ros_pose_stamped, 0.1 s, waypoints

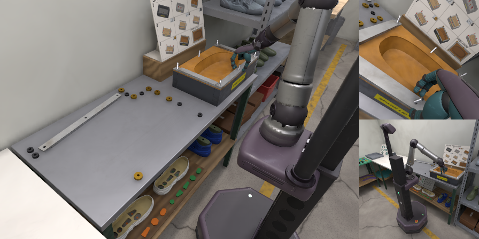R 382 -321 941, 0 -1 -100, 100 0 0, 32, tips 14 22 125, 24 69 125, 6 69 126, -10 43 56, -22 42 51. Base. Camera 0 777 1509, 42 -65 -64, -81 -59 7
pose: {position: {x: 0.3818, y: -0.3214, z: 0.9407}, orientation: {x: 0.708, y: 0.706, z: -0.002, w: 0.004}}
gripper: {position: 0.0319}
thumb: {thumb_x: 0.0144, thumb_y: 0.0216, thumb_z: 0.1247}
index: {index_x: 0.0244, index_y: 0.0685, index_z: 0.1253}
middle: {middle_x: 0.0057, middle_y: 0.0686, middle_z: 0.1256}
ring: {ring_x: -0.0105, ring_y: 0.0426, ring_z: 0.0561}
little: {little_x: -0.0219, little_y: 0.0418, little_z: 0.0513}
base: {forward: 0.0000, left: 0.0000, turn_left: 0.000}

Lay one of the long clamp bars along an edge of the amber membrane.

pose: {position: {x: 0.3921, y: -0.3016, z: 0.9707}, orientation: {x: 0.708, y: 0.706, z: -0.003, w: 0.004}}
gripper: {position: 0.0394}
thumb: {thumb_x: 0.0144, thumb_y: 0.0176, thumb_z: 0.1247}
index: {index_x: 0.0244, index_y: 0.0745, index_z: 0.1253}
middle: {middle_x: 0.0057, middle_y: 0.0746, middle_z: 0.1256}
ring: {ring_x: -0.0105, ring_y: 0.0416, ring_z: 0.0601}
little: {little_x: -0.0219, little_y: 0.0418, little_z: 0.0543}
base: {forward: 0.0000, left: 0.0002, turn_left: 0.000}
